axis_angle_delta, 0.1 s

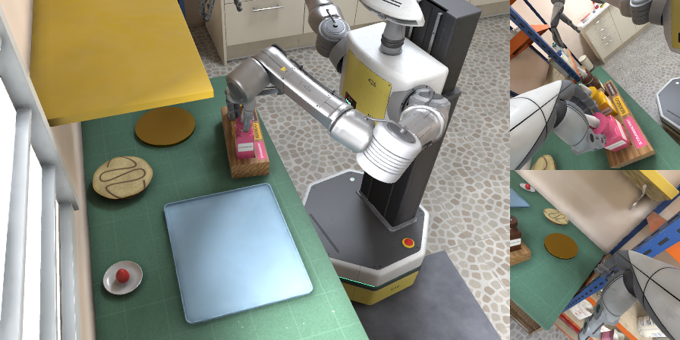R 406 -419 1064, 0 0 -100, 100 0 0, 104, tips 9 -10 133, 25 112 135, 7 113 135, -11 113 131. L 545 28 991, 0 0 -100, 21 98 0, 36, tips 14 -24 134, 25 -76 135, 6 -77 135, -11 -70 131. Base. Camera 960 938 1815, -31 -63 -71, -90 44 0

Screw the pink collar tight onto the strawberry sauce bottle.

right position: 0.0 0.0 0.0; rotation: 0.48 0.84 0.25 0.1
left position: 0.1 0.0 -0.1; rotation: 0.02 0.02 -1.00 3.5; gripper: 2.1; thumb: 0.1 -1.7 -0.4; index: -0.1 1.1 -0.3; middle: 0.0 0.6 -0.2; ring: 0.0 0.0 0.0
base: 0.0 0.0 0.0
